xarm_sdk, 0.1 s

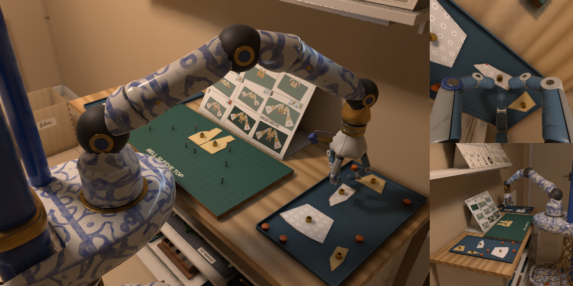R 567 -305 56, -1 0 -100, 99 12 -1, 27, tips 0 -21 133, 19 11 133, -19 11 133. Base. Camera -213 -680 693, 55 63 -55, 75 -66 0
arm.set_servo_cartesian([567.0, -305.4, 56.3, -179.6, -0.1, 97.0])
arm.set_gripper_position(164)
arm.move_thumb(0.0, -21.4, 132.7)
arm.move_index(18.7, 11.0, 132.9)
arm.move_middle(-19.0, 11.3, 132.9)
base.move(0.0, 0.0, 0.0)

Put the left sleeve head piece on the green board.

arm.set_servo_cartesian([571.4, -314.4, 47.0, -179.9, 0.2, 95.9])
arm.set_gripper_position(163)
arm.move_thumb(0.0, -20.8, 132.7)
arm.move_index(18.8, 11.1, 133.0)
arm.move_middle(-19.2, 11.4, 132.1)
base.move(0.0, -0.1, 0.0)
